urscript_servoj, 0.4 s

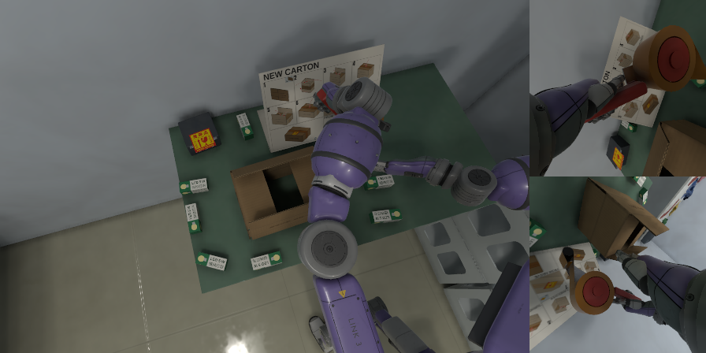R joints 119 66 -107 132 9 -37 -21, 548 -150 321, 99 -12 -7, 8 92 -38, 30, tips 56 103 74, 27 143 97, 4 153 102, -18 145 98. L joints 119 -1 -84 47 63 -75 6, 675 -24 320, 13 42 -90, -82 55 14, 0, tips 63 -97 79, 22 -48 83, 5 -44 74, -12 -46 69. Torso joints 464. Base. Camera 351 280 987, 32 -15 -94, -41 -91 0
servoj([2.0744, 1.1466, -1.8709, 2.3030, 0.1570, -0.6462, -0.3715]) # right
rq_move(176) # right
set_thumb([0.056, 0.103, 0.074]) # right
set_index([0.027, 0.143, 0.097]) # right
set_middle([0.004, 0.153, 0.102]) # right
set_ring([-0.018, 0.145, 0.098]) # right
servoj([2.0720, -0.0176, -1.4628, 0.8256, 1.0993, -1.3028, 0.1123]) # left
rq_move(255) # left
set_thumb([0.063, -0.097, 0.079]) # left
set_index([0.022, -0.048, 0.083]) # left
set_middle([0.005, -0.044, 0.074]) # left
set_ring([-0.012, -0.046, 0.069]) # left
set_torso([0.464])
set_base([0.000, 0.000, 0.0000])

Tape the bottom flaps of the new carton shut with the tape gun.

servoj([1.9418, 0.9303, -1.6356, 2.3721, 0.1267, -1.0181, 0.1028]) # right
rq_move(175) # right
set_thumb([0.056, 0.103, 0.075]) # right
set_index([0.026, 0.144, 0.097]) # right
set_ring([-0.018, 0.145, 0.097]) # right
servoj([2.1560, 0.0707, -1.4594, 1.0504, 1.0705, -1.4058, 0.1746]) # left
set_thumb([0.065, -0.096, 0.080]) # left
set_index([0.022, -0.047, 0.079]) # left
set_middle([0.005, -0.044, 0.072]) # left
set_ring([-0.012, -0.046, 0.067]) # left
set_base([0.000, 0.000, 0.0001])
